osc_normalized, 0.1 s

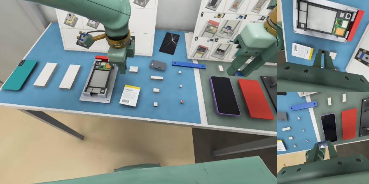R 374 -304 984, 0 1 -100, -19 -98 0, 29. L 499 14 886, 0 0 -100, 97 -24 0, 10. Base. Camera 175 -8 1259, 51 -5 -86, -11 -99 0

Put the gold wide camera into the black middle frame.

[0.000, 0.000, 0.000, 0.000, 0.000, 0.000, 0.54, 0.062, 0.113, -0.002, -0.001, 0.000, 0.006, 0.87, 0.000, 0.000, 0.000]
